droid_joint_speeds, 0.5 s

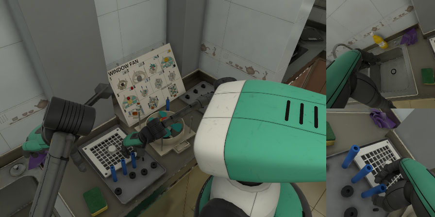R joints 68 55 -81 123 36 -68 66, 469 -125 862, 0 1 -100, 99 14 0, 22, tips 15 28 125, 24 66 125, 6 65 125, -10 40 66, -21 39 60. L joints 107 49 -50 114 81 -114 57, 424 172 1247, 0 0 -100, -100 0 0, 96, tips 15 12 123, 21 -106 124, 4 -106 125, -13 -107 122, -28 -104 102. Torso joints 253. Base. Camera 59 356 1719, 35 -64 -69, -87 -49 1

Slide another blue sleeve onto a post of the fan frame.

[0.00, 0.00, 0.00, 0.00, 0.00, 0.00, 0.00, 1.00, 0.000, 0.016, 0.000, 0.000, -0.017, 0.000, 0.000, -0.014, 0.000, 0.000, 0.000, 0.000, 0.000, 0.000, 0.000, 0.00, 0.00, 0.00, 0.00, 0.00, 0.00, 0.00, 0.00, 0.000, 0.000, 0.000, 0.000, 0.000, 0.000, 0.000, 0.000, 0.000, 0.000, 0.000, 0.000, 0.000, 0.000, 0.000, 0.000, 0.000, 0.000, 0.000]
